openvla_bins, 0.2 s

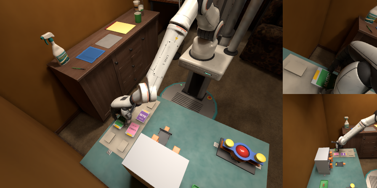R -119 154 776, -8 78 62, -85 -38 37, 28, tips 21 32 176, 22 101 178, 9 62 99, -14 57 88, -30 57 79. Base. Camera 719, -7 -62 -78

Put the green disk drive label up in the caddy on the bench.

133 121 117 128 128 128 26 128 128 128 128 128 128 128 128 127 128 129 126 127 128 127 128 128 128
